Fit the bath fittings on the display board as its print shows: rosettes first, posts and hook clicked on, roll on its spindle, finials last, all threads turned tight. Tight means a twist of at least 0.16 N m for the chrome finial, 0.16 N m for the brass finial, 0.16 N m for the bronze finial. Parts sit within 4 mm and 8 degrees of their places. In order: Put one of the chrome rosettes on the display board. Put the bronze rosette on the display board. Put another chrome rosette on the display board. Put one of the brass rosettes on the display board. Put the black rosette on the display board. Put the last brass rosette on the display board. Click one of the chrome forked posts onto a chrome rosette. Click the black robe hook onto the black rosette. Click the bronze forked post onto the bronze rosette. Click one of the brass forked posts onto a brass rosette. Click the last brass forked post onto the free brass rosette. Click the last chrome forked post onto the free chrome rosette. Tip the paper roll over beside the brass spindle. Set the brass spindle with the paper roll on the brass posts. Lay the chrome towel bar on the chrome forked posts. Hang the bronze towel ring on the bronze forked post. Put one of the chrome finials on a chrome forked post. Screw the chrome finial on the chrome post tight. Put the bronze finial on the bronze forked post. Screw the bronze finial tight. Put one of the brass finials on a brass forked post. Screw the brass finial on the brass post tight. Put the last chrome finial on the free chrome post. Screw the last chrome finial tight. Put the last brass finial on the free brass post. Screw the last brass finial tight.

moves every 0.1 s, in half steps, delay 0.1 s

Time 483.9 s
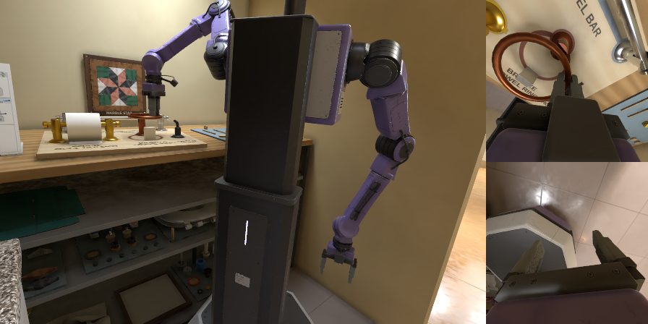C516 R605672457500600500590500456094e629537452 L409535522499600500529501596013e475430535

L500516498
L500516498
L500516500
L500516500
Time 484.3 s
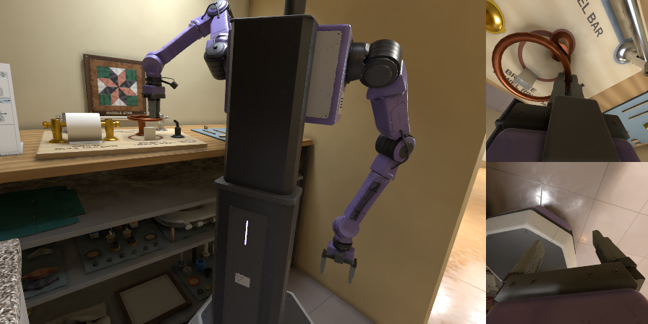C516 R605672457500600500590500456094e629537452 L409537522499600500529501596013e474431536

L500518500
L500518500
L500516500
L500516500
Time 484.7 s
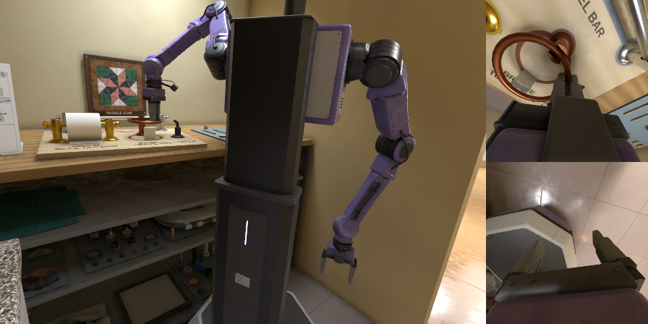C516 R605672457500600500590500456094e629537452 L409540522499600500529501596013e472432536

L500516500
L500516500
L500516500
hold
